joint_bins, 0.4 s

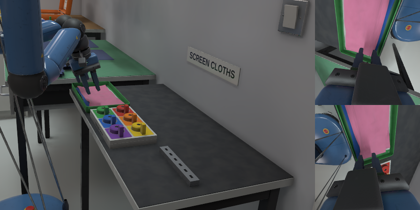R joints -56 -4 119 -15 -104 -38, 320 47 76, 30 0 -95, 95 0 30, 26. L joints 5 -28 135 2 -90 -95, 321 230 66, 29 0 -96, -96 0 -29, 26. Torso joints 633. Base. Camera 31 -1161 472, 39 85 -34, 92 -39 7

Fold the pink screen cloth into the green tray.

147 125 151 131 113 106 135 130 140 142 129 101 127 131 128 128 128 128
